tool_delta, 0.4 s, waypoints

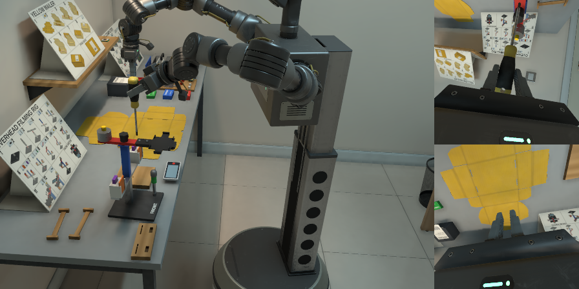R -340 704 1799, 0 100 0, 0 0 -100, 15. L -235 545 1253, -77 56 31, -37 0 -93, 33. Base. Camera 1002, 2 50 86, 100 -4 0

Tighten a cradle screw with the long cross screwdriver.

R500499500500500500500 L504499504503499501468 B500500500
